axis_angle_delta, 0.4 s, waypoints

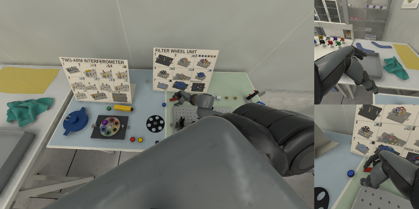R 380 -317 59, 22 52 -83, 90 -44 -4, 19, tips 17 21 123, 26 71 125, 6 44 75, -13 40 67. L 433 540 323, 63 -11 -77, -17 -99 0, 96, tips 17 13 122, 29 -106 123, 6 -107 125, -18 -107 121. Base. Head -28 60. Camera 108 -31 673, 44 -23 -87, -47 -88 0

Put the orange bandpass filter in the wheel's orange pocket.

right position: -3.5 -15.8 -1.1; rotation: 0.20 0.05 -0.98 25.3; gripper: 2.0; thumb: 0.0 0.0 0.0; index: 0.0 0.0 0.0; middle: 0.0 0.0 -0.1; ring: 0.0 0.0 0.0
left position: 0.0 0.0 0.0
base: 0.0 0.0 0.0
